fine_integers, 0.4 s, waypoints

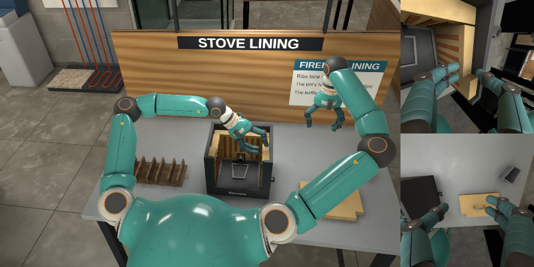R 499 -391 262, -1 0 -100, -2 -100 0, 68, tips 0 -43 145, 12 42 146, -12 41 146. L 428 -176 202, 0 -68 -73, 0 -73 68, 29, tips 0 23 145, 12 -23 147, -12 -22 146. Base. Camera -442 -158 1038, 73 17 -66, 17 -98 -7
49866,-39059,26212,-31388,325,119,6759,0,-4312,14502,1151,4188,14650,-1152,4125,14624,42787,-17555,20168,23934,-17,18,2877,0,2342,14543,1151,-2258,14652,-1152,-2231,14636,0,0,0

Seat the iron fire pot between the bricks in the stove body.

51169,-48599,17814,-31092,4352,-2,6776,0,-4349,14485,1151,4161,14635,-1151,4158,14626,42495,-7531,24527,27045,4,35,2886,0,2296,14501,1151,-2270,14646,-1152,-2167,14623,-1,-2,0
